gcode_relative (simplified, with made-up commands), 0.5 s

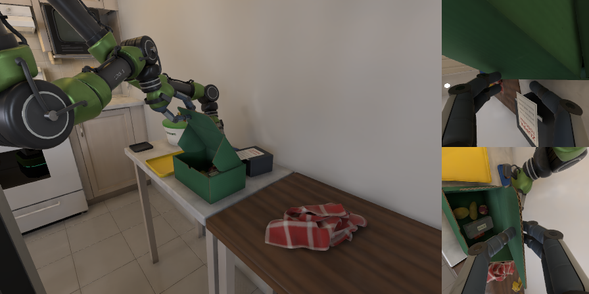R 466 116 264, 78 19 -60, 58 14 80, 0, tips 0 -6 145, 12 8 146, -12 8 147. L 591 145 117, -13 -84 -52, 16 50 -85, 47, tips 0 32 146, 12 -31 147, -12 -31 146. Base. Camera 250 -603 436, 39 85 -36, 91 -42 -2

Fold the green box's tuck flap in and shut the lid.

T1 G91 G1 X0.7 Y-0.5 Z-0.3 A2.1 B-9.2 C-0.1 S0.3
T2 G91 G1 X0.0 Y0.0 Z0.0 A0.0 B0.0 C0.0 S46.2
